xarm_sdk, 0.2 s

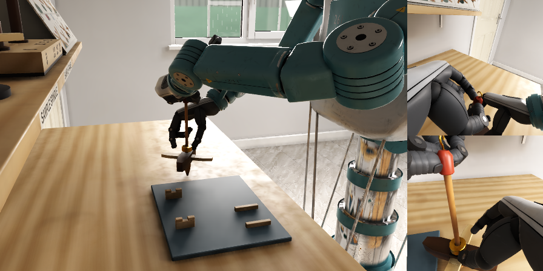R 469 -113 78, 28 57 -77, 89 -45 -1, 21, tips 15 21 125, 16 72 126, 6 44 75. L 465 -93 191, -47 -61 -63, -80 61 1, 2, tips 18 -34 106, 19 -58 108, 7 -45 63. Base. Camera 582 716 388, -18 -93 -33, -98 19 1
right.set_servo_cartesian([468.6, -112.8, 77.5, -179.1, -39.5, 62.4])
right.set_gripper_position(190)
right.move_thumb(15.0, 21.2, 124.6)
right.move_index(15.7, 71.8, 125.7)
right.move_middle(6.1, 43.5, 74.5)
left.set_servo_cartesian([464.6, -93.0, 190.9, 178.9, -50.7, -126.4])
left.set_gripper_position(20)
left.move_thumb(18.4, -34.1, 106.4)
left.move_index(18.7, -57.9, 108.2)
left.move_middle(6.7, -44.8, 62.7)
base.move(0.0, 0.0, 0.0)

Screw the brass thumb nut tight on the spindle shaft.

right.set_servo_cartesian([471.6, -108.8, 76.5, -179.1, -39.6, 62.3])
right.set_gripper_position(181)
right.move_thumb(15.3, 21.9, 124.5)
right.move_index(15.6, 71.5, 125.7)
right.move_middle(6.0, 43.6, 74.7)
left.set_servo_cartesian([464.3, -92.8, 186.8, 178.5, -50.7, -126.1])
left.set_gripper_position(0)
left.move_thumb(20.5, -56.9, 91.3)
left.move_index(23.0, -36.7, 93.1)
left.move_middle(6.8, -44.9, 62.6)
